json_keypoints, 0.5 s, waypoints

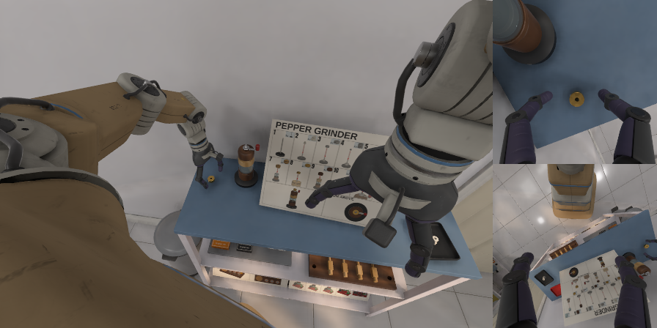R 283 29 406, 0 0 -100, 0 100 0, 126, tips 0 -74 146, 0 74 147. L 390 494 29, 5 -21 -98, -98 -19 -1, 73, tips 0 45 146, 0 -44 147. Base. Head 41 49. Camera 76 54 713, 49 43 -76, 66 -75 0
{"right": {"points": [283.7, 29.4, 526.0, 283.4, -43.9, 406.2, 283.4, 102.2, 405.9], "thumb": [0.0, -74.4, 146.1], "index": [0.0, 73.6, 146.7]}, "left": {"points": [384.5, 518.3, 146.2, 344.9, 485.0, 28.4, 435.9, 502.5, 29.3], "thumb": [0.0, 45.4, 145.8], "index": [0.0, -43.9, 146.8]}, "base": [0.0, 0.0, 0.000], "head": [0.718, 0.856]}

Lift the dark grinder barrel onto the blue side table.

{"right": {"points": [282.6, 29.9, 526.3, 282.3, -43.2, 406.3, 282.3, 102.9, 406.3]}, "left": {"points": [334.9, 499.5, 130.4, 378.0, 405.1, 51.5, 438.5, 487.2, 52.2], "thumb": [0.0, 49.7, 145.6], "index": [0.0, -49.0, 146.5]}}
